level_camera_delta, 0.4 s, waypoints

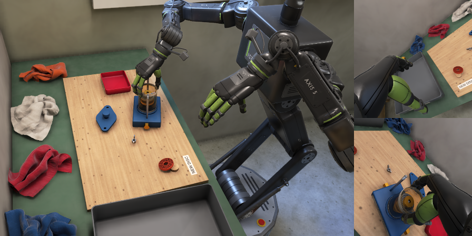R -41 784 1014, -1 100 -1, -78 -2 -62, 66, tips 15 6 125, 24 87 125, 6 87 125, -10 40 63, -21 40 57. L 169 554 642, 0 100 0, 94 0 34, 96, tips 15 12 123, 21 -106 124, 4 -106 125, -13 -107 122, -28 -104 102. Base. Camera 926, 6 67 74, 100 -9 0

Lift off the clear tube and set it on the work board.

R499462500500500500485t500515499i499492500m500492499r500500495l501501497 L500500500500500500500 B500500500
